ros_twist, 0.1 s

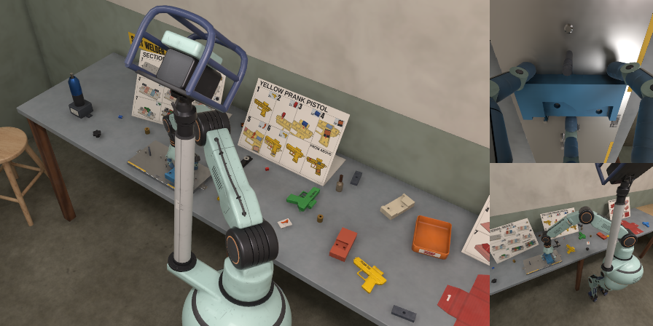R 273 554 32, 2 0 -100, -86 51 -1, 94, tips 0 -55 147, 48 27 147, -48 27 147. Base. Camera -757 -507 1444, 59 43 -68, 59 -81 0

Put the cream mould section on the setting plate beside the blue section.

twist: {linear: {x: 0.000, y: 0.000, z: 0.140}, angular: {x: 0.00, y: 0.00, z: 0.00}}
gripper: {position: 0.094}
thumb: {thumb_x: 0.000, thumb_y: 0.000, thumb_z: 0.000}
index: {index_x: 0.000, index_y: 0.000, index_z: 0.000}
middle: {middle_x: 0.000, middle_y: 0.000, middle_z: 0.000}
cmd_vel: {linear: {x: 0.000, y: 0.000}, angular: {z: 0.00}}
